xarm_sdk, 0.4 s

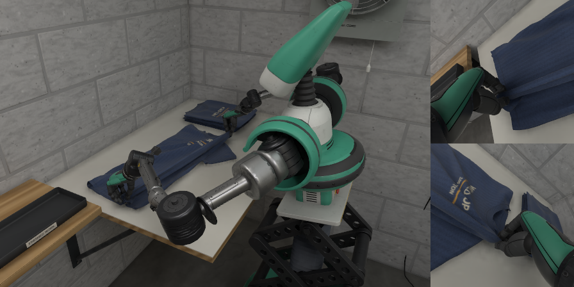R 466 -347 854, 3 1 -100, 99 -13 3, 0, tips 15 38 125, 21 49 125, 3 50 127, -13 47 121, -27 49 110. L 582 253 834, 2 -4 -100, -100 1 -2, 0, tips 17 -40 124, 21 -55 126, 5 -53 125, -13 -47 122, -28 -49 109. Base. Camera -141 969 1563, 41 -78 -47, -89 -47 1
right.set_servo_cartesian([465.9, -346.8, 853.8, 178.2, -1.1, 82.3])
right.set_gripper_position(0)
right.move_thumb(15.3, 37.9, 125.3)
right.move_index(21.4, 48.7, 125.2)
right.move_middle(2.8, 50.3, 126.8)
right.move_ring(-12.8, 47.1, 121.3)
right.move_little(-27.4, 48.9, 109.7)
left.set_servo_cartesian([582.0, 253.2, 834.4, -178.8, -2.1, -90.5])
left.set_gripper_position(0)
left.move_thumb(16.9, -40.2, 123.6)
left.move_index(20.9, -55.3, 126.1)
left.move_middle(4.8, -53.0, 125.4)
left.move_ring(-12.8, -47.2, 121.6)
left.move_little(-27.6, -49.0, 109.1)
base.move(0.0, 0.0, 0.0)

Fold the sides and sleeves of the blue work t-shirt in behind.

right.set_servo_cartesian([455.6, -347.3, 854.4, 178.3, -1.0, 82.3])
right.move_thumb(21.2, 82.4, 99.5)
right.move_index(17.9, 25.0, 112.5)
right.move_middle(5.6, 35.1, 117.7)
right.move_ring(-12.8, 46.9, 121.2)
right.move_little(-27.2, 49.7, 109.7)
left.set_servo_cartesian([581.7, 254.0, 835.0, -178.7, -2.1, -90.4])
left.move_thumb(20.7, -78.2, 101.4)
left.move_index(19.3, -31.2, 113.9)
left.move_middle(5.1, -41.6, 119.6)
left.move_ring(-12.8, -47.1, 121.7)
base.move(-0.1, 0.0, 0.0)
